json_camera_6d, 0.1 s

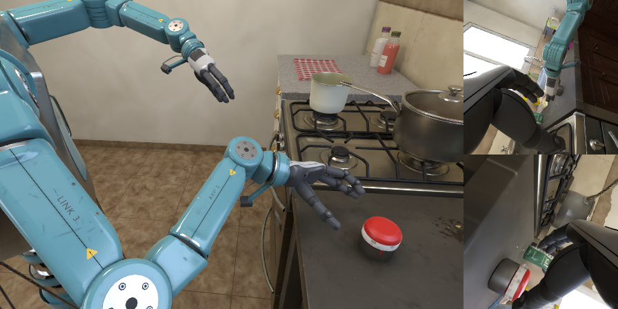R 218 100 505, 71 65 -29, 65 -44 62, 90, tips 15 -6 124, 21 99 126, 4 99 125. L -23 -149 678, 56 78 29, -25 -18 95, 71, tips 15 -4 125, 21 -90 125, 4 -90 125. Camera 1338, -2 -82 -57
{"right": {"position": [0.218, 0.100, 0.505], "rotation": [-0.271, 0.625, 0.732, 0.653, -0.439, 0.617], "gripper": 0.090, "thumb": [0.015, -0.006, 0.124], "index": [0.021, 0.099, 0.126], "middle": [0.004, 0.099, 0.125]}, "left": {"position": [-0.023, -0.149, 0.678], "rotation": [-0.794, 0.600, -0.094, -0.246, -0.176, 0.953], "gripper": 0.071, "thumb": [0.015, -0.004, 0.125], "index": [0.021, -0.090, 0.125], "middle": [0.004, -0.090, 0.125]}}

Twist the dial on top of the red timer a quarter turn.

{"right": {"position": [0.200, 0.079, 0.510], "rotation": [-0.270, 0.626, 0.732, 0.655, -0.437, 0.616], "gripper": 0.090, "thumb": [0.015, -0.006, 0.124], "index": [0.021, 0.100, 0.126], "middle": [0.004, 0.099, 0.126]}, "left": {"position": [-0.024, -0.149, 0.678], "rotation": [-0.794, 0.600, -0.095, -0.246, -0.175, 0.953], "gripper": 0.071, "thumb": [0.015, -0.003, 0.124], "index": [0.021, -0.090, 0.125], "middle": [0.004, -0.090, 0.125]}}
